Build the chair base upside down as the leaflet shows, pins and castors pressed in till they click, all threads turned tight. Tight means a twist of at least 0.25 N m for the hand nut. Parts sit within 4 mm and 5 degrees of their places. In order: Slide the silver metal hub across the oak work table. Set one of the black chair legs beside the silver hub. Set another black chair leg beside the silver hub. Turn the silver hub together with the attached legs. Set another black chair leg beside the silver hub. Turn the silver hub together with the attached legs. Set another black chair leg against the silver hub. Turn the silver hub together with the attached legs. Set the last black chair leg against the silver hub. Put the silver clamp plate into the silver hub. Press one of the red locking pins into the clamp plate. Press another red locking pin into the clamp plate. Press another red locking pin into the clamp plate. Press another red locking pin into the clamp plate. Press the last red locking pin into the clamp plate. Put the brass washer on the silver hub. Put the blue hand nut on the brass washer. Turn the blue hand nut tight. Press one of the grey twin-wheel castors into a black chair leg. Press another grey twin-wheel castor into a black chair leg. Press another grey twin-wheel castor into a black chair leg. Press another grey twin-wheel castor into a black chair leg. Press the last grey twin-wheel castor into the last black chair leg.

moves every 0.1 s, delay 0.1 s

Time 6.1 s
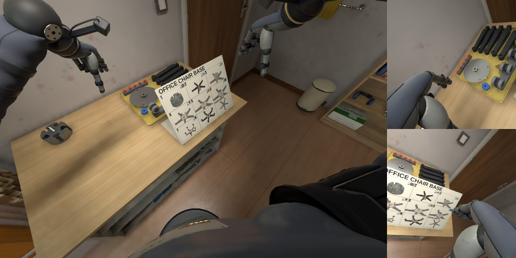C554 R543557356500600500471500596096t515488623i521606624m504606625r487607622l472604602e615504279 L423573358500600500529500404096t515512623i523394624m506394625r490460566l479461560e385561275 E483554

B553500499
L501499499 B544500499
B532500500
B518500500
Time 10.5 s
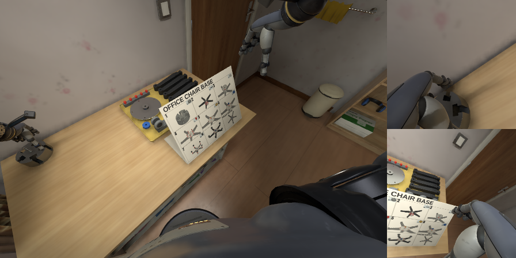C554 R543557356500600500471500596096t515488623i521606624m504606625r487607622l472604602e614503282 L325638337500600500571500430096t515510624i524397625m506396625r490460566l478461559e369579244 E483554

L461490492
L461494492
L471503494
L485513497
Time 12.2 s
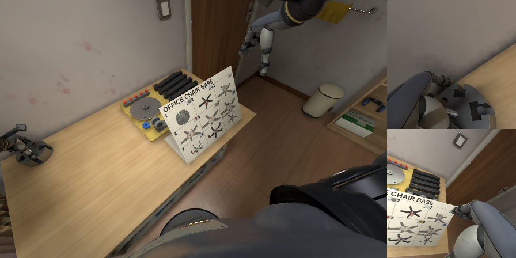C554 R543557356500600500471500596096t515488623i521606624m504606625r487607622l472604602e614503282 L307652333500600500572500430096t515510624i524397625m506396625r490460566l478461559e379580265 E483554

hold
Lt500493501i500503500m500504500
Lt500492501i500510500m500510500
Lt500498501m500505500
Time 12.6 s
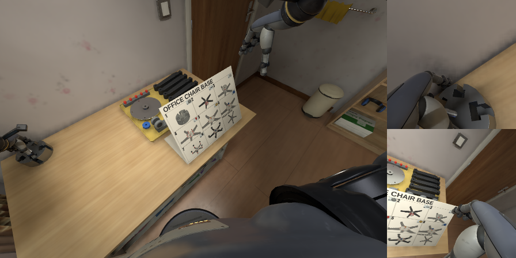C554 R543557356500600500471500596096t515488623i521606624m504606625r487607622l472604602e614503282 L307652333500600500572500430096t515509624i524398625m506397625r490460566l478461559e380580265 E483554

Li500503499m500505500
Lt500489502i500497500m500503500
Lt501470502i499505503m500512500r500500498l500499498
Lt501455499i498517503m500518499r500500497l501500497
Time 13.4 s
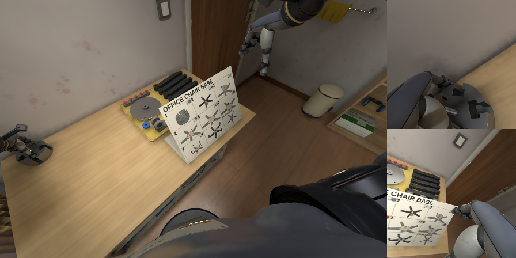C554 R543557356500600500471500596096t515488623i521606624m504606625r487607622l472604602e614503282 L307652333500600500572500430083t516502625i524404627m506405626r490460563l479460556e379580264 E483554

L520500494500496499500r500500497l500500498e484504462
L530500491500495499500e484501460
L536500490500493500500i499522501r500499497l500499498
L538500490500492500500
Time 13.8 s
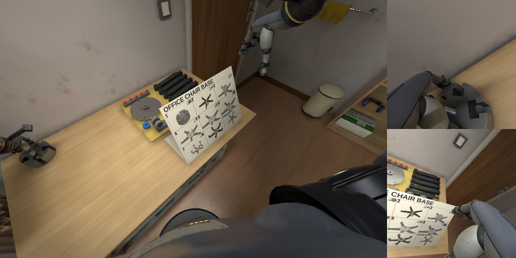C554 R543557356500600500471500596096t515488623i521606624m504606625r487607622l472604602e614503282 L314652331500600500576500435083t514501625i524403626m505404625r490460559l479460553e373583248 E483554

L536500490500491499500
L536500491500490499500t504457496r500499499l500499499
L536500491500490499500
L537499491501490499500
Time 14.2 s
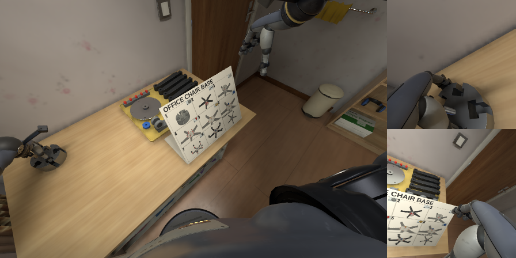C554 R543557356500600500471500596096t515488623i521606624m504606625r487607622l472604602e614503282 L331653326499600500585500447082t514501625i524403626m506404625r490459557l478459552e370583235 E483554

L536499490500490500500i498521502r500499499l500500499
L536500490500490500500
L536500491500490499500
L536500491500491499500
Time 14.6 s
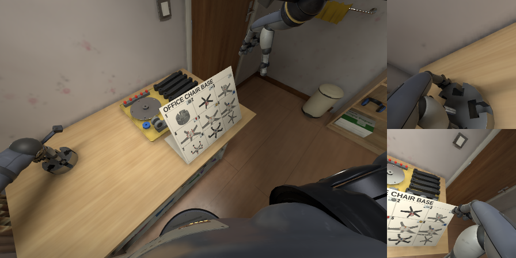C554 R543557356500600500471500596096t515488623i521606624m504606625r487607622l472604602e614503282 L344653322499600500591501458082t515501625i524403626m506403625r490458556l478458551e370585232 E483554

L536500490500491500500
L536500490500491500500e503505502
L536500491500492500500e503505503
L535500491499493499500
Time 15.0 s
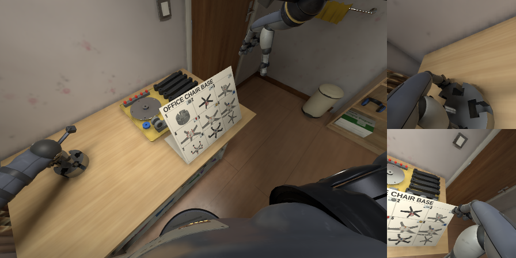C554 R543557356500600500471500596096t515488623i521606624m504606625r487607622l472604602e614503282 L359653318499600501596501471082t515500625i524403626m506403625r490458556l478458551e371587231 E483554

L531500492499494499500
L525500494500495500500
L518500496500497500500
L510500498
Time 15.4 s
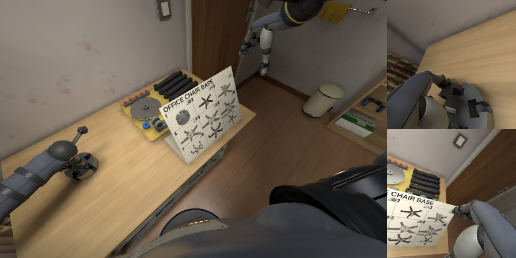C554 R543557356500600500471500596096t515488623i521606624m504606625r487607622l472604602e614503282 L371653314500600501598501480082t515500625i524403626m506403625r490458556l478458551e372590233 E483554

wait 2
Lt502464498i498519502m500522498r500499500
Lt501485501i499508501m500509500
Lt500501500i500499500m500499500r500501500
Lt500502500i500498500m500498500r500501500
Lt500503500i500498500m500497500
Li500499500m500498500
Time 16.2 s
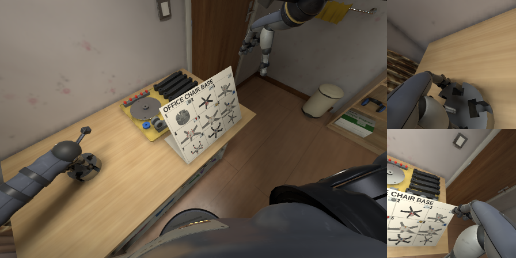C554 R543557356500600500471500596096t515488623i521606624m504606625r487607622l472604602e614503282 L374652314500600500598500481090t515504625i524398626m506400625r490458556l478458551e373591233 E483554

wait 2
L499499500
L500487500
L500473500
L500467500t500502500m500498500r500500501l500501501
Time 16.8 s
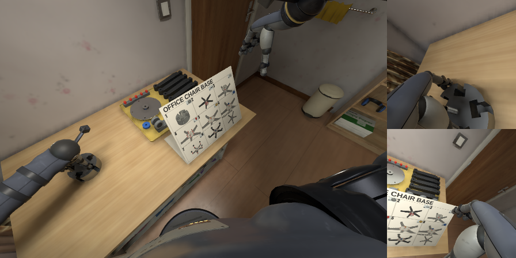C554 R543557356500600500471500596096t515488623i521606624m504606625r487607622l472604602e614503282 L374649314500600500598500481091t516505625i524398626m506399625r490458556l478458551e372590233 E483554

L500470500t500503499r500501502l501503503
L500480500t500503499r500501506l500501504
Li500499500m501499500r500501505l501501503
Lt500502500l501500506
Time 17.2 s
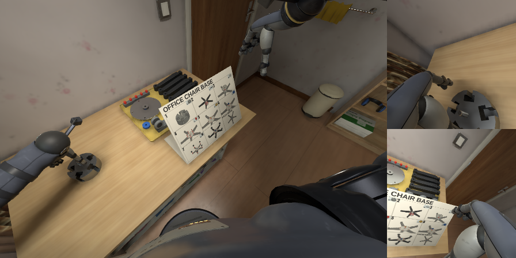C554 R543557356500600500471500596096t515488623i521606624m504606625r487607622l472604602e614503282 L374638314500600500598500481095t515507624i524398626m506397625r491459560l478460554e370586233 E483554

Lr500500502
L500499500t500497501i499500500m500503500r500500504
L504492506500506500500t500487500i500508499m500511500
L509483513500513500500i500509499m500512500l500500501
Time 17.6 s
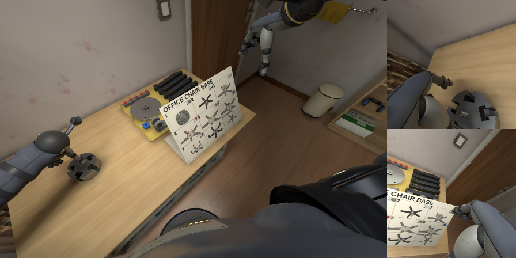C554 R543557356500600500471500596096t515488623i521606624m504606625r487607622l472604602e614503282 L374638314500600500598500480093t516507624i524399626m506399625r491459564l479461559e370586233 E483554

L513476518500520500500t499490499i500509499m500512500e495488505
L514473520500524500500t499490500i500511500m500512500
L514472521500526500500t500486500i500513500m500512500
L514472520500527500500t500488500i500512500m500512500
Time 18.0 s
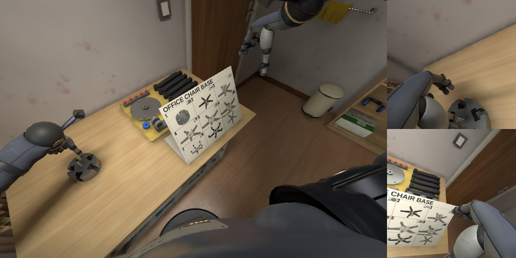C554 R543557356500600500471500596096t515488623i521606624m504606625r487607622l472604602e614503282 L380626323500600500585500447058t515489625i524416626m506417625r491459566l479461560e368581235 E483554

L513472519500527500500t500497500i500501500m500501500
L513473519500525500500t501486498i499506499m500507498r500500498l500500498
L512476518500520499500t500498500i500504500m500502500r499500500l500501500
L510481515501515499500t501487498i500509499m500509499r500500499l500500499
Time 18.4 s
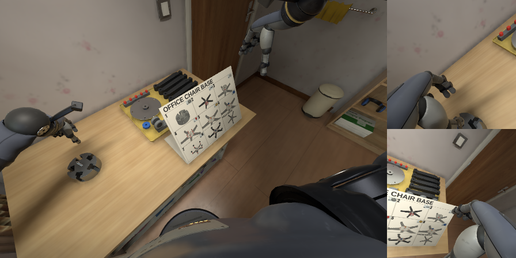C554 R543557356500600500471500596096t515488623i521606624m504606625r487607622l472604602e614503282 L386615331500600500561500421038t515477624i523424625m506425624r490459565l479461559e367577238 E483554

L506489509501509500500t500505501i501501501m500500501r500500501l500500501
L502496503
hold
Li500499500
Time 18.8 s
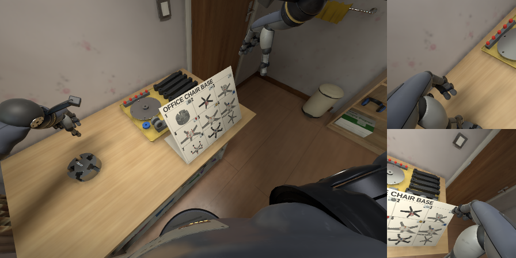C554 R543557356500600500471500596096t515488623i521606624m504606625r487607622l472604602e614503282 L387612333500600500554500416041t515481625i524425626m506425625r490459566l478461560e367577239 E483554

hold
R500497500e500497500 L500497500e499494500
R500491500e500491500 L500491500e499488500
R500484500e500484500 L500483500e500483500
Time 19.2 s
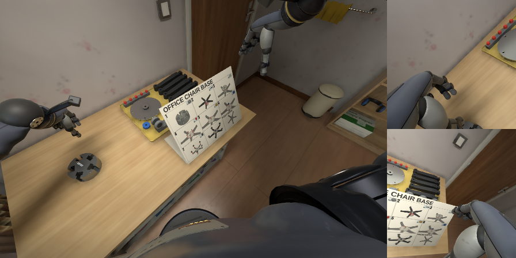C554 R543557356500600500471500596096t515488623i521606624m504606625r487607622l472604602e614504282 L387612333500600500555501416042t515482625i524425626m506425625r490459566l478461560e367577239 E483554

R500478499e500479500 L500478499e500480500
R500473499e500477499 L500473499e500477501
R500475500e500478499 L500476499e500478501
R500479500e500479500 L500479500e500480501
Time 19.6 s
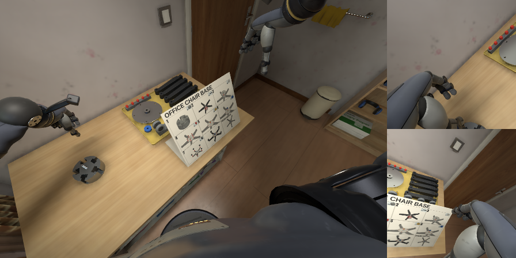C554 R543555356500600500471500596096t515488623i521606624m504606625r487607622l472604602e614504282 L387610333500600501555501416042t515482625i524424626m506425625r490459566l478461560e367577239 E483554

R500479500e500479500 L500479500e500479501
R500479500e500479500 L500479500e500479501
R500480500e500480500 L500480500e500479500
R500480500e500480500 L500480500e500480500
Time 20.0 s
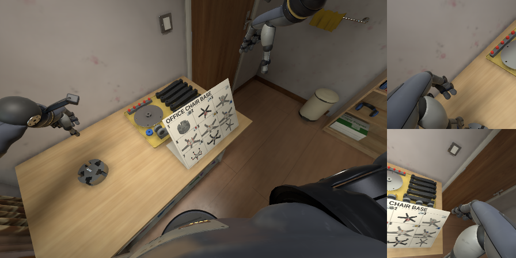C554 R543555356500600500471500596096t515488623i521606624m504606625r487607622l472604602e614503282 L387610333500600500555500416042t515482625i524424626m506425625r490459566l478461560e367576240 E483554

R500480500e500480500 L500480500e500480500
R500480500e500480500 L500480500e500480500
R500482500e500480500 L500482500e500481500
R500486500e501482501 L500486500e501482499
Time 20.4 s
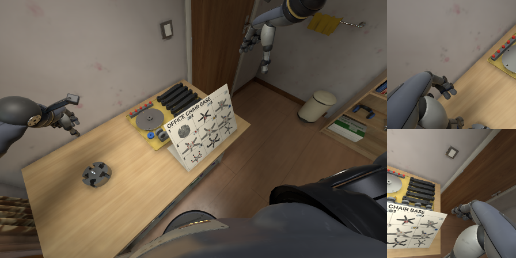C554 R543555356500600500471500596096t515488623i521606624m504606625r487607622l472604602e614504282 L387610333500600500555500416042t515482625i524424626m506425625r490459566l478461560e367577240 E483554

Re501488501 L500493500e501489499
hold
R500500500
hold
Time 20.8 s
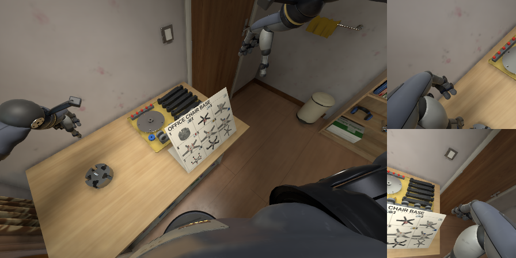C554 R543557356500600500471500596096t515488623i521606624m504606625r487607622l472604602e614503282 L387613333500600500555500416042t515482625i524424626m506425625r490459566l478461560e367576239 E483554

hold
hold
B500500496
B500500488
B500500477
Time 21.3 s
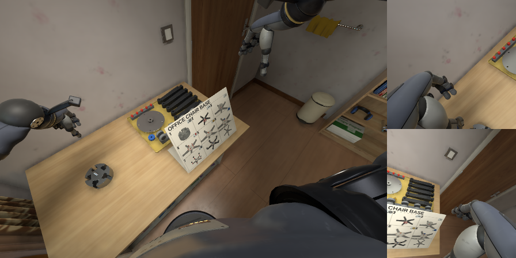C554 R543557356500600500471500596096t515488623i521606624m504606625r487607622l472604602e614503282 L387612333500600500555500416042t515482625i524424626m506425625r490459566l478461560e367576239 E483554

R502500500 B500500466
L502500501 B500500456
B500500448
R502500499 L502499500 B500500441
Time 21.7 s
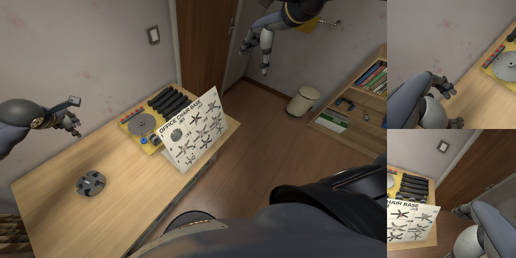C554 R544557356500600500471500596096t515488623i521606624m504606625r487607622l472604602e616503280 L387612334500600500555500416042t515482625i524424626m506425625r490459566l478461560e368577242 E483554

L501499500 B500500434
B500500428
B500500423
R501500500 B500500420
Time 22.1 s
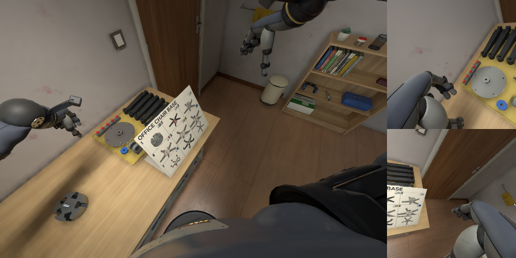C554 R544557356500600500471500596096t515488623i521606624m504606625r487607622l472604602e616504278 L388612334500600500555500416042t515482625i524424626m506425625r490459566l478461560e368577244 E483554

L501499500 B500500418
B500500418
B500500419
R500499499 B500500422
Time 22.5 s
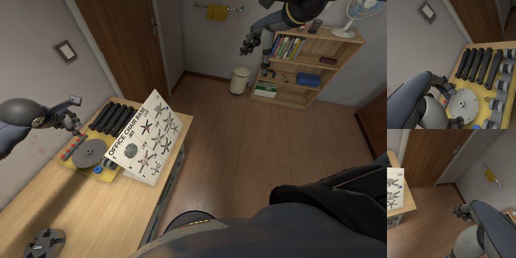C554 R544557356500600500471500596096t515488623i521606624m504606625r487607622l472604602e614504282 L388612334500600500555500416042t515482625i524424626m506425625r490459566l478461560e367577240 E483554

B500500426
B500500430
B500500436
B500500444
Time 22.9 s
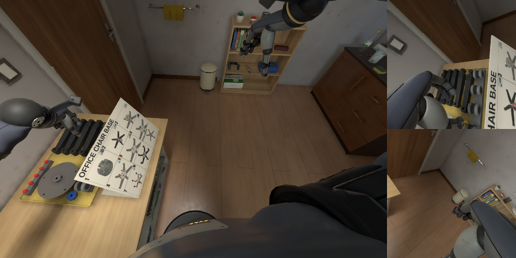C554 R544557356500600500471500596096t515488623i521606624m504606625r487607622l472604602e614504282 L388612334500600500555500416042t515482625i524424626m506425625r490459566l478461560e367577240 E483554

R499500500 B500500453
L499500499 B500500462
B500500471
R498499500 L498501499 B500500482
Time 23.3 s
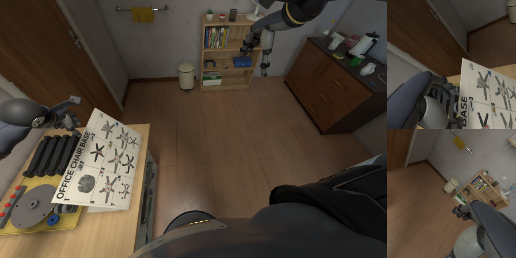C554 R544557356500600500471500596096t515488623i521606624m504606625r487607622l472604602e614504282 L388612334500600500555500416042t515482625i524424626m506425625r490459566l478461560e367577240 E483554

B501500492
L498500498 B505500499
B515500500
B527500500
